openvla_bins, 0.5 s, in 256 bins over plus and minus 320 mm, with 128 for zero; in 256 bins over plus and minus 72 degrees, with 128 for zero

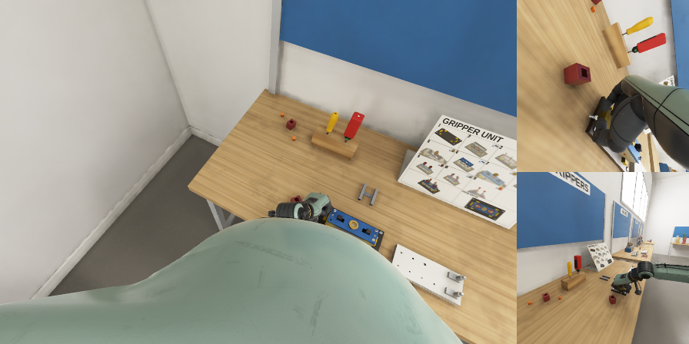R 229 170 958, 42 63 66, 46 -77 44, 9, tips 22 36 128, 24 76 130, 8 52 90, -13 49 80. Base. Camera 942, 0 -51 -86

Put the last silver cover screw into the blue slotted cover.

128 131 133 128 128 128 20 128 128 128 128 128 128 128 128 128 128 128 128 128 128 128
